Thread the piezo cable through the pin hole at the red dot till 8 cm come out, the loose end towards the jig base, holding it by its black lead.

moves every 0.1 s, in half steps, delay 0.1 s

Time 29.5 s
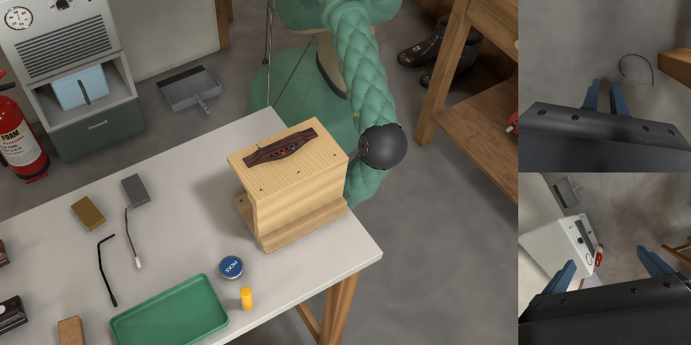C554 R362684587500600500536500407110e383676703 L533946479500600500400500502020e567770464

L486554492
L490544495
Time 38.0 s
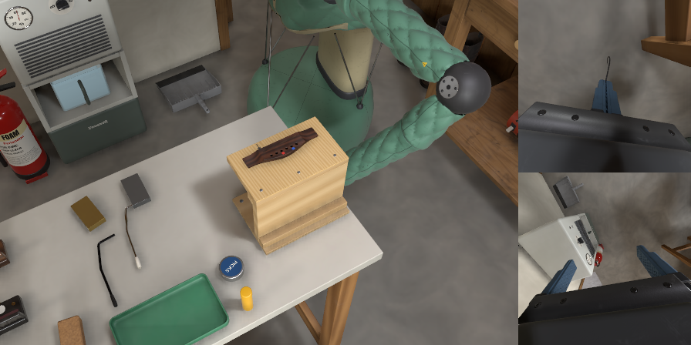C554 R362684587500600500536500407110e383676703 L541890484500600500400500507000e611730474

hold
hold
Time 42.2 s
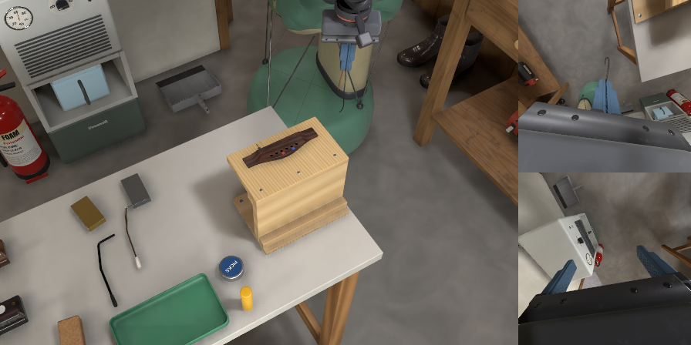C554 R362684587500600500536500407110e383676703 L540701465500600497400500506000e646676526

L490384469495496499500e450436491
L485390464495496499500e445430494
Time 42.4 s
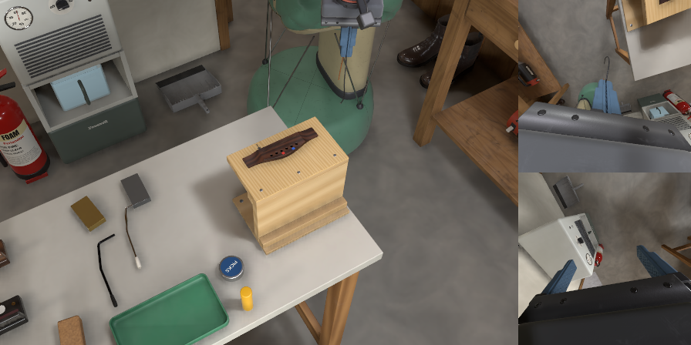C554 R362684587500600500536500407110e383676703 L539688462500600495400500505000e642669525

L478408460494496501500e443442483
L474422453494496501500e441456473
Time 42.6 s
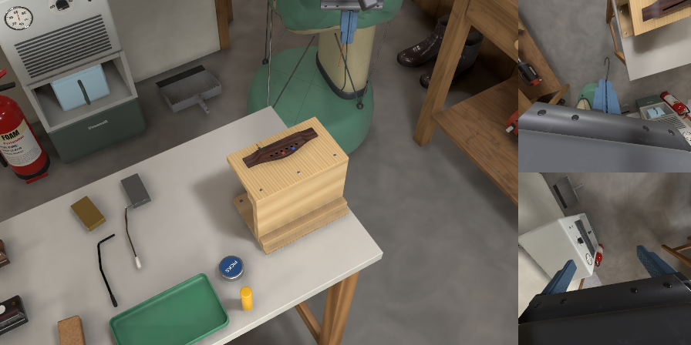C554 R362684587500600500536500407110e383676703 L537677458500600493400501504000e637663525

L468446444493498500500e439466465
L460462438493498500500e436470460
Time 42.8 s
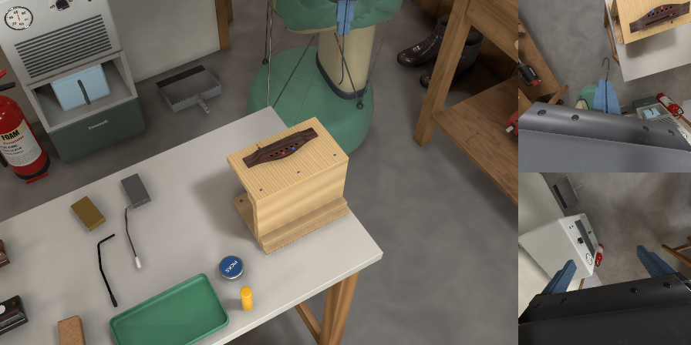C554 R362684587500600500536500407110e383676703 L534670453500600492400500503000e631659522

L452476433494496501500e434474453
L448488431494496501500e433480452
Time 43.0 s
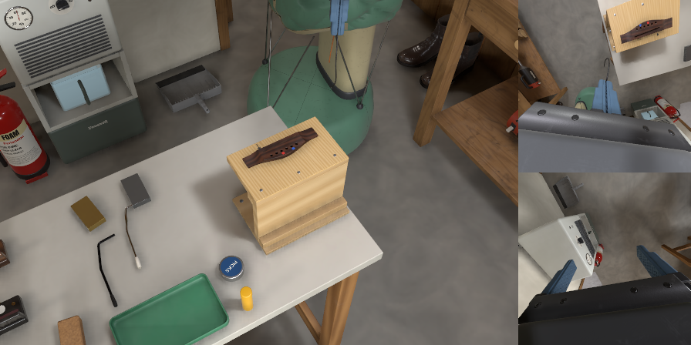C554 R362684587500600500536500407110e383676703 L529667446500599489400501502000e625656518

L447494429493496500500e429482452
L448494431493498500500e428484455
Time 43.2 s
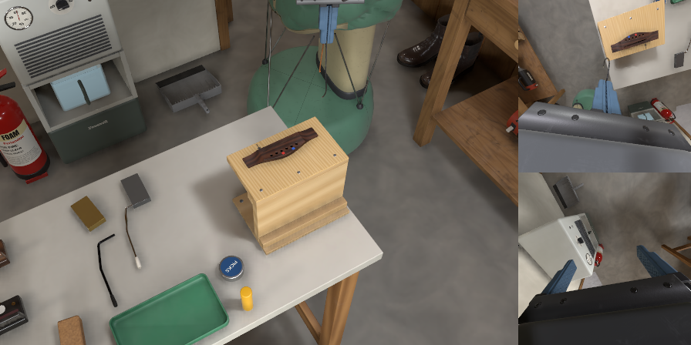C554 R362684587500600500536500407110e383676703 L523666438500599488400500501000e618654514

L447494429494498501500e425486454
L452496433494498501500e427488458
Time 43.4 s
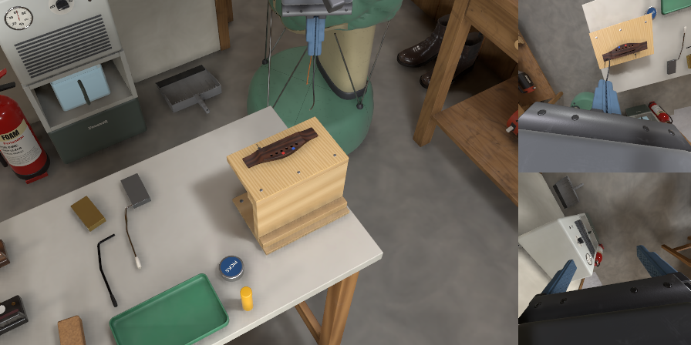C554 R362684587500600500536500407110e383676703 L517666430501599486400501500000e611652510

L456500440e432492462
L464504452496498500500
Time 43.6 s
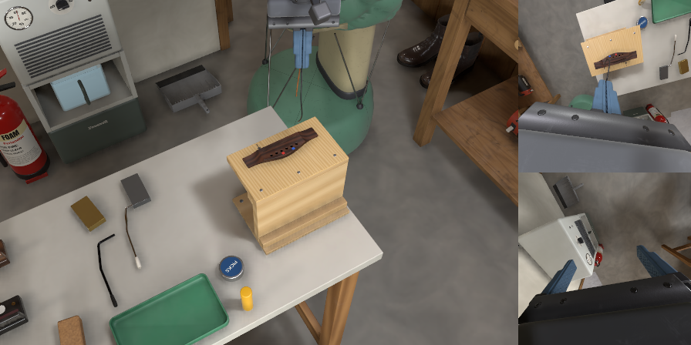C554 R362684587500600500536500407110e383676703 L512666423501599484400500499000e604651506

L473506463
L482508474
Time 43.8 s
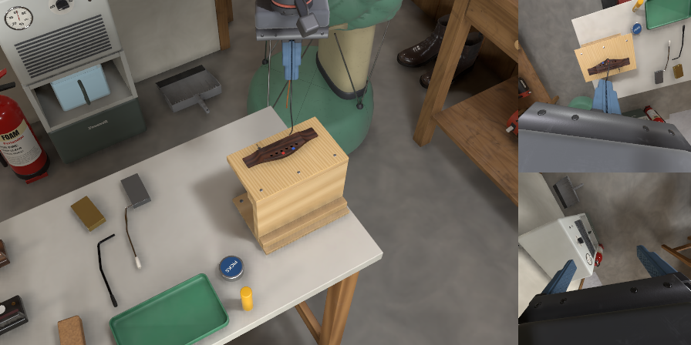C554 R362684587500600500536500407110e383676703 L508667417501599483400500498000e600651504

L490510487
L495510496
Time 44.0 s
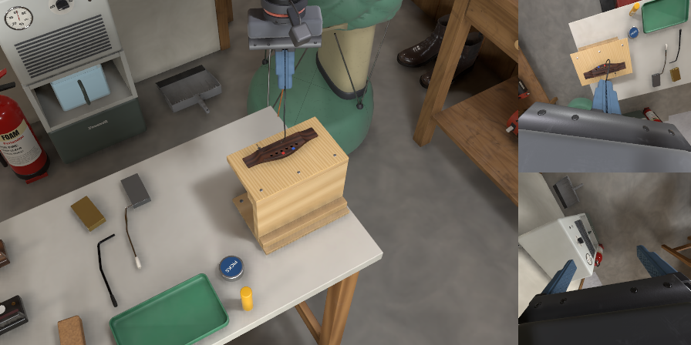C554 R362684587500600500536500407110e383676703 L506668415501599483400500498000e599652502

L501506502
L502502503
